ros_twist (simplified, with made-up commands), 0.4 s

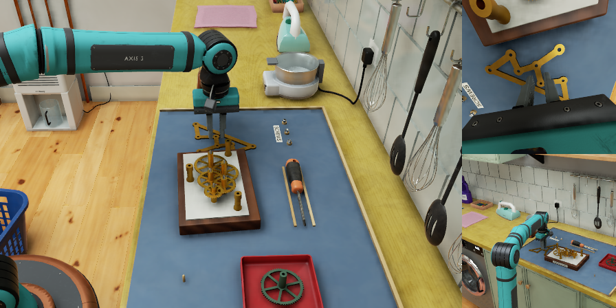R 654 233 42, 0 0 -100, -100 -8 0, 19. Camera 654 -714 694, 3 79 -61, 100 -4 1

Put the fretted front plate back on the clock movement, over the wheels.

twist: {linear: {x: 0.000, y: -0.001, z: -0.030}, angular: {x: 0.00, y: 0.00, z: 0.00}}
gripper: {position: 0.019}
